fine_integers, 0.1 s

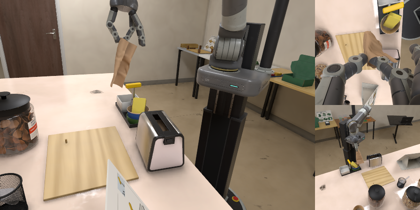R 408 -349 415, 14 -3 -99, -73 67 -13, 0, tips 0 -11 177, 30 95 176, 0 10 179, -30 94 176. Base. Camera 1087 339 527, -75 -53 -40, -59 80 6
40833,-34872,41540,-12186,27625,-1322,0,0,-1127,17733,3034,9474,17642,0,1034,17925,-3034,9440,17589,0,0,0

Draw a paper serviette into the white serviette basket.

37531,-40166,41429,-11140,28182,-1447,0,0,243,17139,3034,9516,17598,0,-835,17133,-3034,9448,17581,-1,-2,-4
